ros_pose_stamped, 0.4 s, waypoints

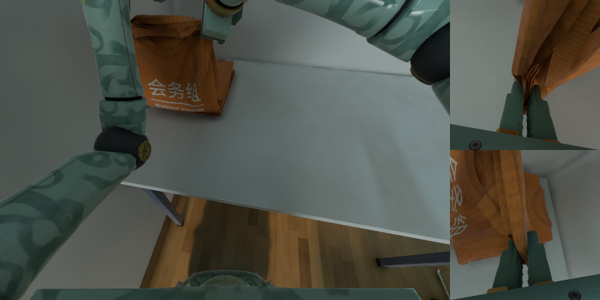R 659 45 310, 70 33 -63, 70 -13 71, 7. L 693 247 310, 70 33 -64, -70 13 -70, 6. Base. Head 0 54. Camera 184 0 479, 58 0 -81, 0 -100 0
right_pose: {position: {x: 0.6588, y: 0.0446, z: 0.3102}, orientation: {x: 0.633, y: 0.644, z: 0.403, w: 0.148}}
right_gripper: {position: 0.0073}
left_pose: {position: {x: 0.6928, y: 0.2475, z: 0.3103}, orientation: {x: -0.643, y: 0.636, z: -0.143, w: 0.402}}
left_gripper: {position: 0.0062}
base: {forward: 0.0000, left: 0.0000, turn_left: 0.000}
head: {pan: -0.002, tilt: 0.951}

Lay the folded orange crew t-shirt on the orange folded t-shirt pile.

right_pose: {position: {x: 0.6792, y: 0.0401, z: 0.3024}, orientation: {x: 0.632, y: 0.643, z: 0.405, w: 0.149}}
right_gripper: {position: 0.0062}
left_pose: {position: {x: 0.7127, y: 0.2433, z: 0.3031}, orientation: {x: -0.642, y: 0.636, z: -0.145, w: 0.403}}
left_gripper: {position: 0.0056}
base: {forward: 0.0000, left: 0.0001, turn_left: 0.000}
head: {pan: -0.001, tilt: 0.950}
